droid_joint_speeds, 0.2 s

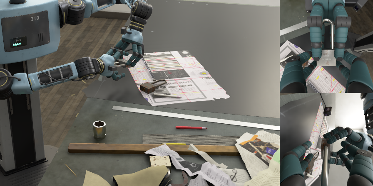R joints 58 -4 -71 77 108 -44 -56, 355 296 106, -30 92 -26, -8 24 97, 72, tips 19 -44 131, 19 44 131, -19 44 131, -19 -44 131. L joints 70 108 -65 127 -58 73 -145, 349 321 109, 15 -47 -87, -95 -31 0, 43, tips 19 29 130, 19 -30 131, -19 -30 131, -19 30 131. Torso joints 573. Camera 1807 -663 889, -71 52 -47, 58 81 2

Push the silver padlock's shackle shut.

[0.05, 0.59, 0.15, 0.50, 0.20, -0.19, 0.04, 0.35, 0.000, 0.000, 0.000, 0.000, 0.000, 0.000, 0.000, 0.000, 0.000, 0.000, 0.000, 0.000, -0.03, 0.12, -0.05, -0.14, -0.02, 0.02, -0.05, 0.75, 0.000, 0.000, 0.000, 0.000, 0.000, 0.000, 0.000, 0.000, 0.000, 0.000, 0.000, 0.000, 0.000]
